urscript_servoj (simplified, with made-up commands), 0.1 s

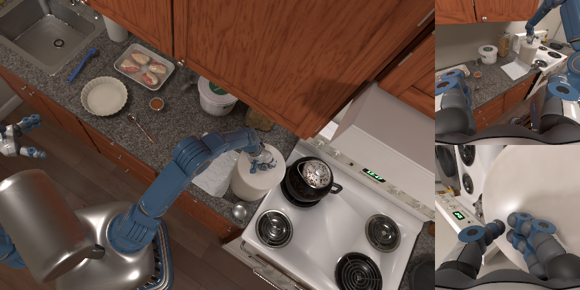R joints 32 24 -35 95 130 -38 101, 194 -705 296, -33 -52 -79, 43 66 -61, 1, tips 0 -15 116, 15 9 115, -15 9 115. L joints 15 1 -1 124 57 76 -28, 360 113 506, 13 -96 -25, -98 -16 13, 115, tips 0 72 116, 15 -71 117, -15 -71 117. Torso joints 395. Camera -145 -278 1534, 34 -18 -92, -20 -97 11
right: servoj([0.5507, 0.4208, -0.6090, 1.6648, 2.2678, -0.6702, 1.7552])
right: rq_move(252)
right: set_thumb([0.000, -0.015, 0.116])
right: set_index([0.015, 0.009, 0.115])
right: set_middle([-0.015, 0.009, 0.115])
left: servoj([0.2630, 0.0141, -0.0098, 2.1584, 1.0034, 1.3297, -0.4830])
left: rq_move(0)
left: set_thumb([0.000, 0.072, 0.116])
left: set_index([0.015, -0.071, 0.117])
left: set_middle([-0.015, -0.071, 0.117])
set_torso([0.395])

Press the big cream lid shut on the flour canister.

right: servoj([0.5669, 0.4543, -0.6101, 1.6569, 2.2687, -0.6489, 1.7660])
right: rq_move(239)
right: set_thumb([0.000, -0.015, 0.115])
right: set_index([0.015, 0.016, 0.118])
right: set_middle([-0.015, 0.015, 0.118])
left: servoj([0.2569, 0.0121, -0.0039, 2.1608, 1.0066, 1.3196, -0.4774])
